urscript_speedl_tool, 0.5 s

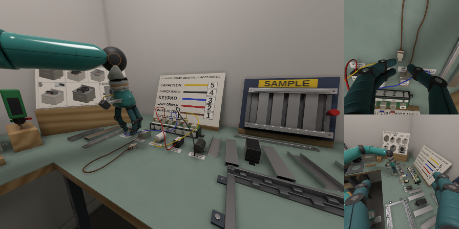R 232 -246 142, -65 43 63, 67 -7 74, 126, tips 0 -75 146, 12 74 147, -12 74 147. L -161 158 407, 6 99 13, -91 0 41, 22, tips 0 20 146, 12 -19 147, -12 -19 147. Base. Head 26 14. Camera 240, 0 25 97, 100 0 0

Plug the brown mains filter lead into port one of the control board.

speedl(in_tool([0.000, 0.000, 0.000, 0.00, 0.00, 0.00]), a=5) # right
rq_move(0) # right
set_thumb([0.000, 0.000, 0.000]) # right
set_index([0.000, 0.000, 0.000]) # right
set_middle([0.000, 0.000, 0.000]) # right
speedl(in_tool([0.008, 0.001, 0.026, 0.02, 0.18, 0.39]), a=5) # left
rq_move(211) # left
set_thumb([0.000, 0.000, 0.000]) # left
set_index([0.000, 0.000, 0.000]) # left
set_middle([0.000, 0.000, 0.000]) # left
set_base([0.000, 0.000, 0.000])
set_head([0.00, 0.00])
